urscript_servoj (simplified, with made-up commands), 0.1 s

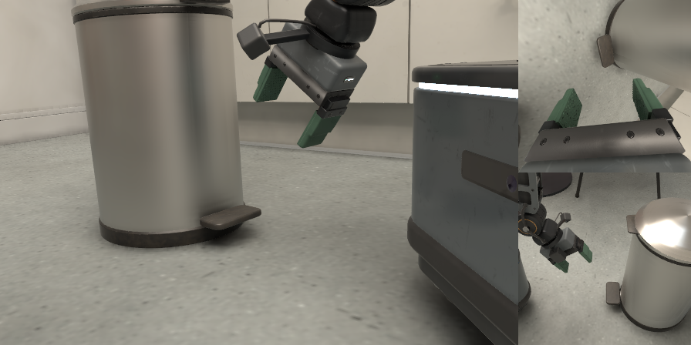R joints 43 66 118 7 -41 90, 359 -300 200, 38 -46 -80, 52 -61 60, 80. Torso joints 30. Camera 442 299 259, -6 -97 -22, -100 8 -5
servoj([0.7527, 1.1510, 2.0621, 0.1139, -0.7114, 1.5750])
rq_move(37)
set_torso([0.030])

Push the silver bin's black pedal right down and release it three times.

servoj([0.7466, 1.1164, 2.1147, 0.1175, -0.7290, 1.5776])
rq_move(1)
